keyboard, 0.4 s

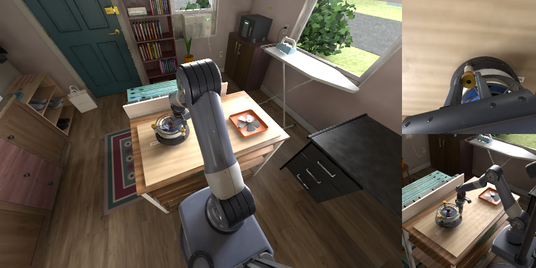R -116 633 537, 0 100 0, -76 0 -65, 28. Base. Head -22 52. Camera 797, 0 79 62, 100 0 0

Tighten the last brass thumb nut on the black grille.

> z11
